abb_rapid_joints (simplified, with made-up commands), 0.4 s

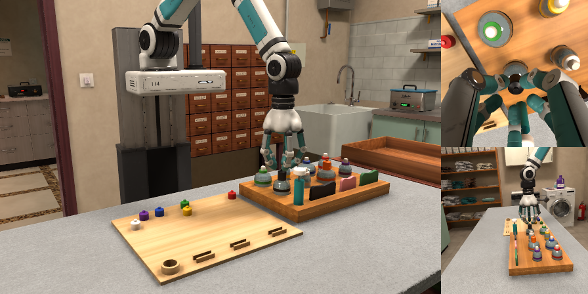R joints -18 47 97 1 36 -4, 589 171 118, 0 1 -100, 93 36 0, 33, tips 0 -24 147, 23 -8 146, 15 20 146, -14 20 147, -24 -7 146. Torso joints 857. Base. Camera 1358 -375 382, -88 42 -23, 43 90 -1
MoveAbsJ [-17.6,47.0,97.2,0.7,35.7,-3.8], v10, fine, tool0;
g_MoveTo 33.0;
Set_thumb [0.0,-24.0,146.5];
Set_index [23.2,-7.8,146.5];
Set_middle [14.8,19.8,146.1];
Set_ring [-14.3,20.3,146.5];
Set_little [-23.6,-7.3,146.2];
Set_torso [857.1];
Set_base [0.0,0.0,0.0];

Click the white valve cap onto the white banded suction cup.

MoveAbsJ [-8.8,42.5,102.5,0.6,34.9,-10.7], v300, fine, tool0;
g_MoveTo 32.6;
Set_thumb [0.0,-23.7,146.6];
Set_index [22.9,-7.8,146.5];
Set_middle [14.7,19.5,146.1];
Set_ring [-14.1,20.2,146.5];
Set_little [-23.4,-7.1,146.2];
Set_base [-0.1,0.0,0.0];
